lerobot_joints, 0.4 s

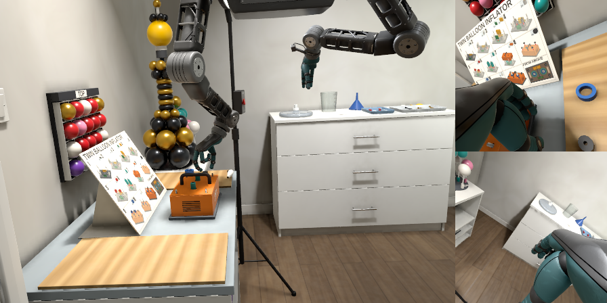R joints 5 43 -47 134 0 -83 61, 370 -139 394, 0 0 -100, 100 -1 0, 96, tips 15 -12 123, 21 106 124, 4 106 125, -13 107 122. L joints -24 12 -20 87 -18 -92 149, 161 300 101, -1 1 -100, 54 -84 -1, 36, tips 15 -21 124, 24 -73 126, 7 -72 125, -10 -41 66. Torso joints 645. Base. Camera -1239 100 476, 97 7 -22, 6 -100 -6
{"right_j1.pos": 5.0, "right_j2.pos": 42.8, "right_j3.pos": -47.4, "right_j4.pos": 133.9, "right_j5.pos": -0.2, "right_j6.pos": -82.7, "right_j7.pos": 60.6, "right_grip.pos": 100, "right_thumb_x.pos": 14.9, "right_thumb_y.pos": -12.0, "right_thumb_z.pos": 123.1, "right_index_x.pos": 21.1, "right_index_y.pos": 105.6, "right_index_z.pos": 124.2, "right_middle_x.pos": 3.9, "right_middle_y.pos": 106.3, "right_middle_z.pos": 125.3, "right_ring_x.pos": -12.5, "right_ring_y.pos": 106.7, "right_ring_z.pos": 121.6, "left_j1.pos": -24.2, "left_j2.pos": 12.4, "left_j3.pos": -19.9, "left_j4.pos": 87.2, "left_j5.pos": -18.0, "left_j6.pos": -92.3, "left_j7.pos": 149.3, "left_grip.pos": 38, "left_thumb_x.pos": 14.9, "left_thumb_y.pos": -21.1, "left_thumb_z.pos": 124.2, "left_index_x.pos": 24.0, "left_index_y.pos": -72.6, "left_index_z.pos": 125.7, "left_middle_x.pos": 6.7, "left_middle_y.pos": -72.3, "left_middle_z.pos": 125.5, "left_ring_x.pos": -9.8, "left_ring_y.pos": -40.6, "left_ring_z.pos": 65.6, "t1.pos": 645.3, "forward.pos": 0.0, "left.pos": 0.0, "turn_left.pos": 0.0}

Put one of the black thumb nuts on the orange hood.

{"right_j1.pos": 5.0, "right_j2.pos": 42.8, "right_j3.pos": -47.4, "right_j4.pos": 133.9, "right_j5.pos": -0.1, "right_j6.pos": -82.7, "right_j7.pos": 60.6, "right_grip.pos": 100, "right_thumb_x.pos": 14.9, "right_thumb_y.pos": -12.0, "right_thumb_z.pos": 123.1, "right_index_x.pos": 21.1, "right_index_y.pos": 105.6, "right_index_z.pos": 124.3, "right_middle_x.pos": 3.9, "right_middle_y.pos": 106.3, "right_middle_z.pos": 125.3, "right_ring_x.pos": -12.6, "right_ring_y.pos": 106.7, "right_ring_z.pos": 121.6, "left_j1.pos": -14.3, "left_j2.pos": 12.2, "left_j3.pos": -26.6, "left_j4.pos": 72.1, "left_j5.pos": -21.8, "left_j6.pos": -82.3, "left_j7.pos": 142.8, "left_grip.pos": 38, "left_thumb_x.pos": 15.0, "left_thumb_y.pos": -20.9, "left_thumb_z.pos": 124.2, "left_index_x.pos": 24.1, "left_index_y.pos": -72.8, "left_index_z.pos": 125.7, "left_middle_x.pos": 6.7, "left_middle_y.pos": -72.4, "left_middle_z.pos": 125.5, "left_ring_x.pos": -9.8, "left_ring_y.pos": -40.6, "left_ring_z.pos": 65.7, "t1.pos": 645.0, "forward.pos": -0.2, "left.pos": 0.0, "turn_left.pos": 0.0}
